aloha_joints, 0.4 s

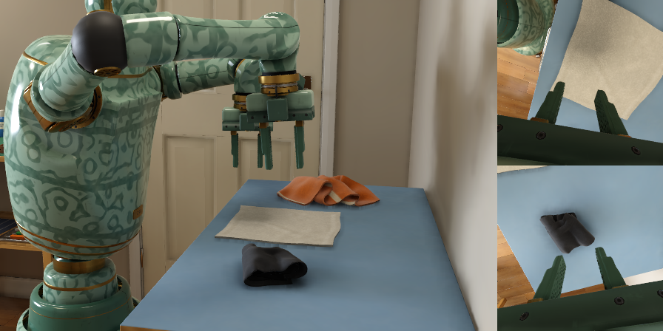R joints 135 49 -114 96 -105 104 -79, 548 -284 1010, 8 0 -100, 100 -1 8, 43. L joints 113 11 -90 103 135 -110 46, 429 -14 951, 0 1 -100, 99 15 0, 44. Torso joints 224. Base. Camera 685 -1292 1217, -19 96 -21, 98 20 1
[1.974, 0.198, -1.565, 1.801, 2.361, -1.919, 0.801, 0.40, 2.364, 0.849, -1.985, 1.676, -1.839, 1.811, -1.382, 0.39, 0.224, 0.000, 0.000, 0.000]

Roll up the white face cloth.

[1.961, 0.215, -1.563, 1.777, 2.355, -1.932, 0.758, 0.40, 2.340, 0.815, -1.975, 1.659, -1.835, 1.799, -1.359, 0.39, 0.224, 0.000, 0.000, 0.000]
